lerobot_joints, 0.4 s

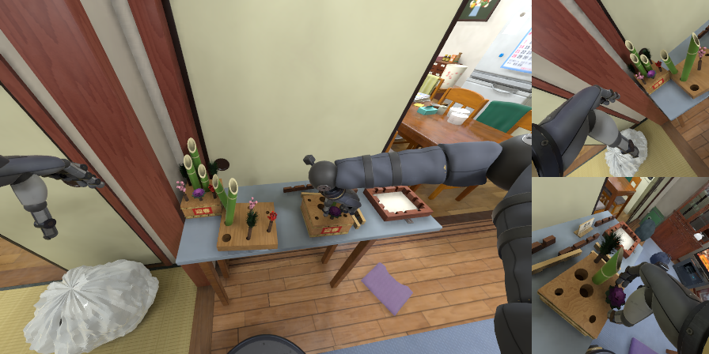R joints 104 40 -118 113 72 -98 147, 496 -245 124, 0 0 -100, 26 -97 0, 54, tips 14 11 124, 24 80 125, 7 81 126, -10 41 60, -21 39 55. L joints 100 93 -63 136 90 -89 42, 377 360 331, 0 0 -100, -100 0 0, 96, tips 15 12 123, 21 -106 124, 4 -106 125, -13 -107 122, -28 -104 102. Torso joints 638. Camera 143 11 601, 74 -4 -67, -5 -100 1
{"right_j1.pos": 103.5, "right_j2.pos": 39.8, "right_j3.pos": -118.4, "right_j4.pos": 112.7, "right_j5.pos": 71.8, "right_j6.pos": -98.5, "right_j7.pos": 147.4, "right_grip.pos": 57, "right_thumb_x.pos": 14.4, "right_thumb_y.pos": 10.9, "right_thumb_z.pos": 124.3, "right_index_x.pos": 23.8, "right_index_y.pos": 79.7, "right_index_z.pos": 125.2, "right_middle_x.pos": 6.7, "right_middle_y.pos": 80.9, "right_middle_z.pos": 125.8, "right_ring_x.pos": -10.3, "right_ring_y.pos": 41.3, "right_ring_z.pos": 59.8, "right_little_x.pos": -21.5, "right_little_y.pos": 39.4, "right_little_z.pos": 54.8, "left_j1.pos": 100.3, "left_j2.pos": 93.3, "left_j3.pos": -63.5, "left_j4.pos": 135.6, "left_j5.pos": 90.3, "left_j6.pos": -89.0, "left_j7.pos": 42.2, "left_grip.pos": 100, "left_thumb_x.pos": 15.1, "left_thumb_y.pos": 12.0, "left_thumb_z.pos": 123.1, "left_index_x.pos": 21.1, "left_index_y.pos": -105.7, "left_index_z.pos": 124.2, "left_middle_x.pos": 4.0, "left_middle_y.pos": -106.2, "left_middle_z.pos": 125.3, "left_ring_x.pos": -12.5, "left_ring_y.pos": -106.9, "left_ring_z.pos": 121.5, "left_little_x.pos": -28.1, "left_little_y.pos": -104.4, "left_little_z.pos": 102.2, "t1.pos": 638.1}

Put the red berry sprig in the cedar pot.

{"right_j1.pos": 104.1, "right_j2.pos": 40.1, "right_j3.pos": -118.1, "right_j4.pos": 113.0, "right_j5.pos": 72.3, "right_j6.pos": -99.0, "right_j7.pos": 147.1, "right_grip.pos": 58, "right_thumb_x.pos": 15.0, "right_thumb_y.pos": 11.5, "right_thumb_z.pos": 124.3, "right_index_x.pos": 23.8, "right_index_y.pos": 81.4, "right_index_z.pos": 125.2, "right_middle_x.pos": 6.6, "right_middle_y.pos": 81.8, "right_middle_z.pos": 125.7, "right_ring_x.pos": -10.2, "right_ring_y.pos": 41.3, "right_ring_z.pos": 63.1, "right_little_x.pos": -21.0, "right_little_y.pos": 38.5, "right_little_z.pos": 57.2, "left_j1.pos": 100.3, "left_j2.pos": 93.4, "left_j3.pos": -63.5, "left_j4.pos": 135.6, "left_j5.pos": 90.3, "left_j6.pos": -89.0, "left_j7.pos": 42.2, "left_grip.pos": 100, "left_thumb_x.pos": 15.1, "left_thumb_y.pos": 12.0, "left_thumb_z.pos": 123.1, "left_index_x.pos": 21.1, "left_index_y.pos": -105.7, "left_index_z.pos": 124.2, "left_middle_x.pos": 4.0, "left_middle_y.pos": -106.2, "left_middle_z.pos": 125.3, "left_ring_x.pos": -12.5, "left_ring_y.pos": -106.9, "left_ring_z.pos": 121.5, "left_little_x.pos": -28.1, "left_little_y.pos": -104.4, "left_little_z.pos": 102.2, "t1.pos": 638.1}
